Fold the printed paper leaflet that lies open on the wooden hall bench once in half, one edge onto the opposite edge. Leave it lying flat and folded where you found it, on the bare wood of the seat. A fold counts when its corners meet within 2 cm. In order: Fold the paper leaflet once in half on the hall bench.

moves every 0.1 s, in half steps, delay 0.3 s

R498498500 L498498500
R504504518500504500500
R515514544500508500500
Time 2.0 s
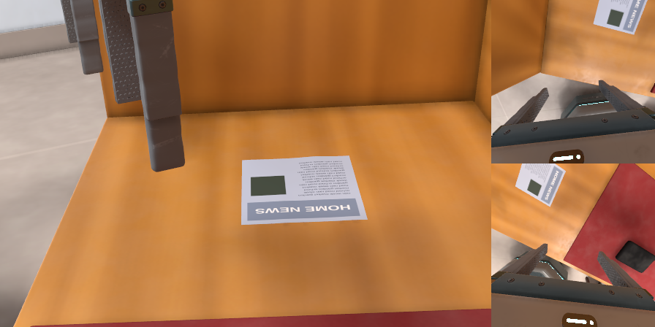C529 R476558373500600500536500407128e466500289 L442571459500600500536500407128e397511530

R528528577500514500500
R538538605500516500500
R543548621500518498500
R545552627500516498500
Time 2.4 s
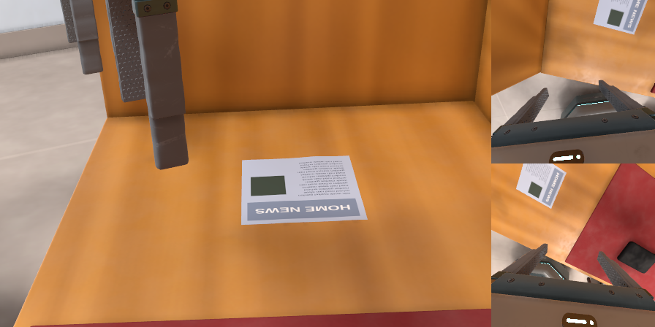C529 R478559377500600500534500406128e467500291 L442571459500600500536500407128e397511530

R545556629500516498500
R545560627500518498500
R545566625500518498500e517532630
R545572623502518498500
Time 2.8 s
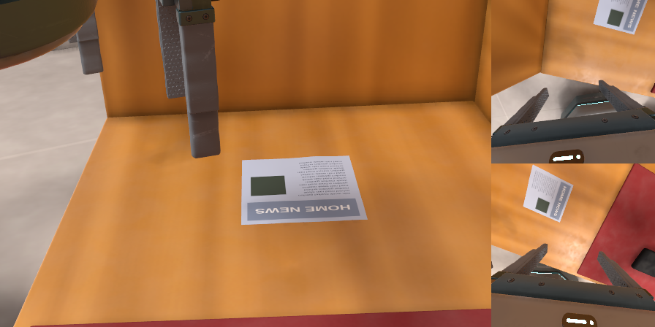C529 R484567395499600500525500403128e473505308 L442571459500600500536500407128e397511530

R543578619502518498500
R541586611502518498500
R536594599502518498500
R532596581502518496500
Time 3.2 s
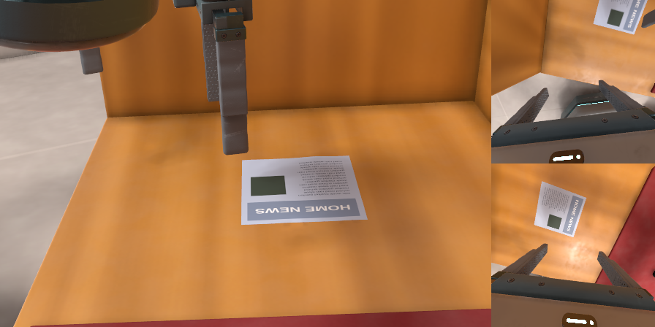C529 R492577414499600499516499401128e476510329 L442571459500600500536500407128e397511530

R521594560502516496500
R515582538502514496500
R506562520
hold
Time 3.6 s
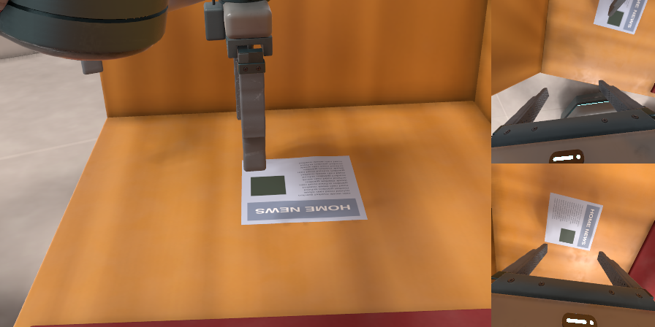C529 R497592429499600499506499400128e475517346 L442571459500600500536500407128e397511530

R500516502
hold
R500500498500500500500
hold
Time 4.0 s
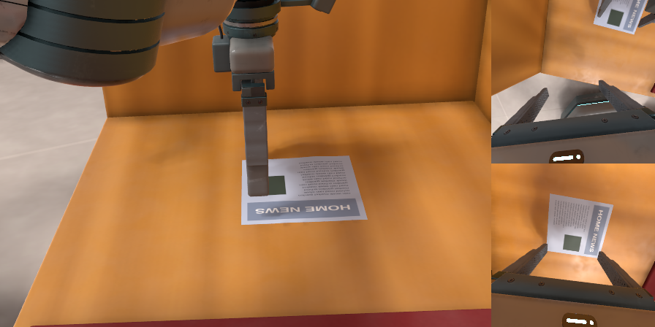C529 R498602433500600500501500400128e473524352 L442571459500600500536500407128e397511530

hold
hold
R500496500
hold
R500494500
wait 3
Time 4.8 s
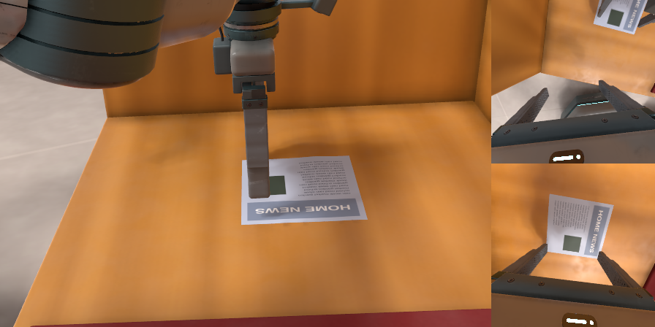C529 R498602433500600500501500400128e473524352 L442571459500600500536500407128e397511530

R500500500
R500520496
R498540494e494518504
R498550494e492522504
R498544496
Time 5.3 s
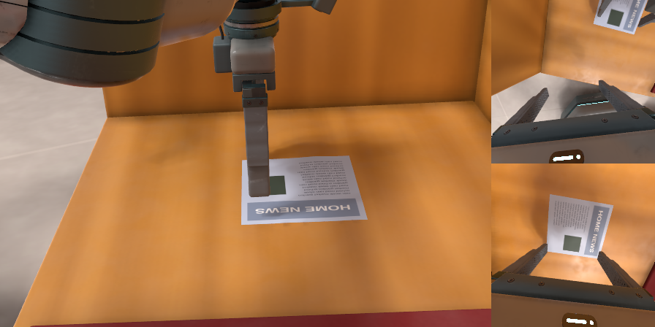C529 R499602433500600500501500400128e473524352 L442571459500600500536500407128e397511530

hold
hold
R500502500
hold
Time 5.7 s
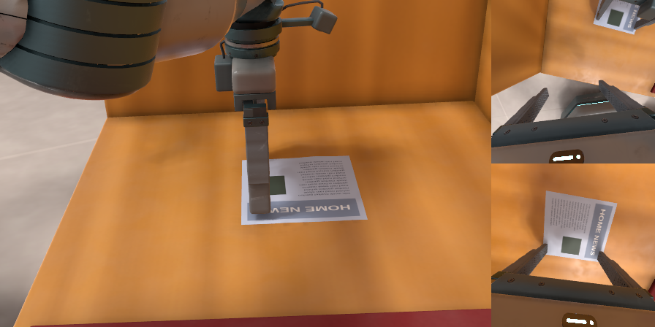C529 R498608432500600500501500400128e472526353 L442571459500600500536500407128e397511530

hold
R500502498500500500490
R500502498500500500490
hold
hold
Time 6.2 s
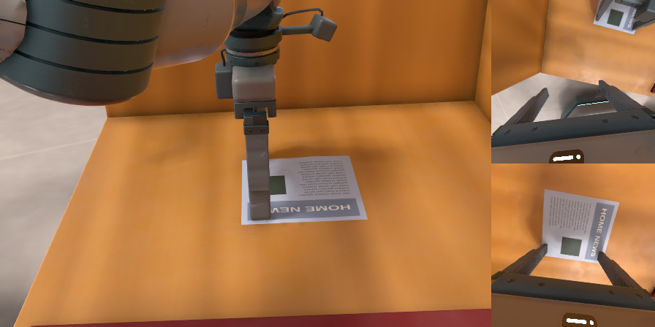C529 R498609432500600500501500400128e472527353 L442571459500600500536500407128e397511530

R498502498500500500490
hold
R498500498500500500490
R498500500500500500490
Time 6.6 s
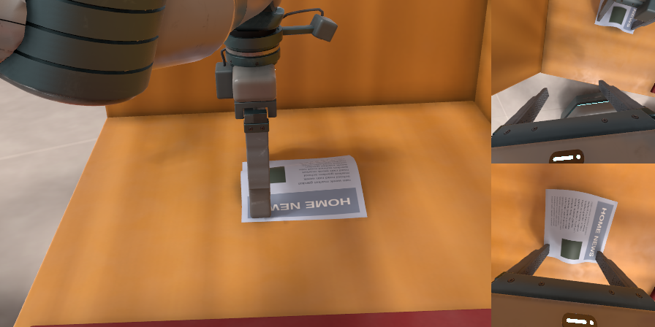C529 R499609432500600500501500400118e472527353 L442571459500600500536500407128e397511530

R500500500500500500494
hold
hold
hold
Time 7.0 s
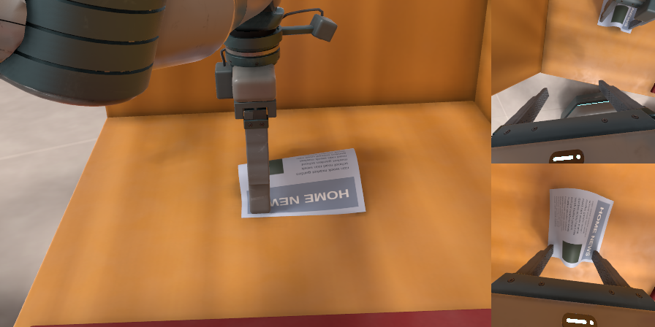C529 R498609432500600500501500400098e472527352 L442571459500600500536500407128e397511530

R498500498500500500490
R498492498
R498484498500500500490
R500478500500500500490
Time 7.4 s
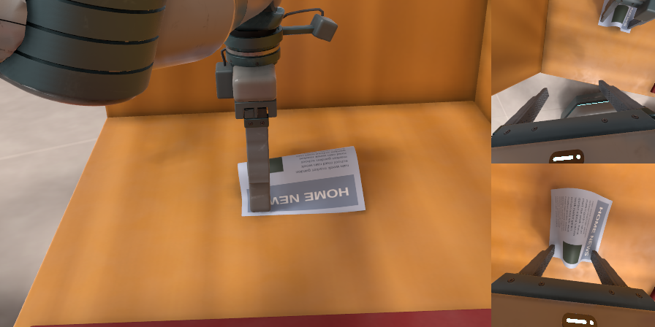C529 R499609432500600500501500400082e472527353 L442571459500600500536500407128e397511530

R500478500500500500490
R500482500500500500490
R498486498500500500490
R498488500500500500490
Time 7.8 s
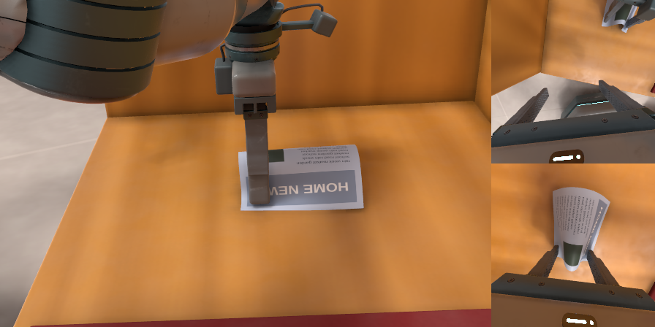C529 R498608432500600500501500400062e472526352 L442571459500600500536500407128e397511530

R498490500500500500490
R500492500500500500490
R500494500500500500490
R500494500500500500490
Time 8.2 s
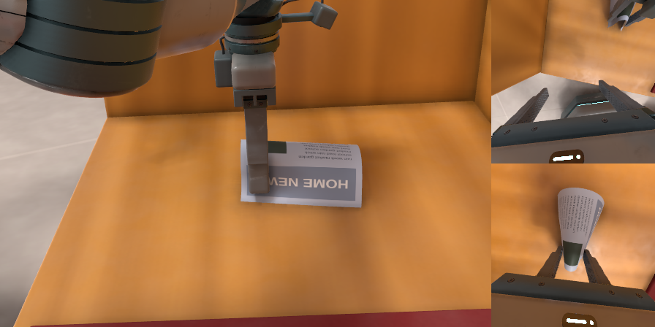C529 R498606432500600500501500400042e472525352 L442571459500600500536500407128e397511530

R498492500500500500490
R498492500500500500490
R498494498500500500490
R500496498500500500490
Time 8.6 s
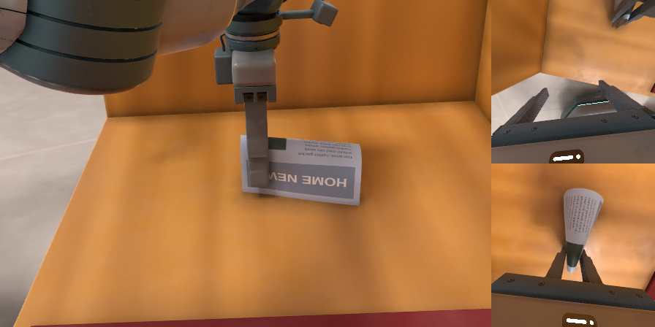C529 R499605432500600500501500400022e472525352 L442571459500600500536500407128e397511530

R500498498500500500494
R500498500500500500494
R500498500500500500495
hold
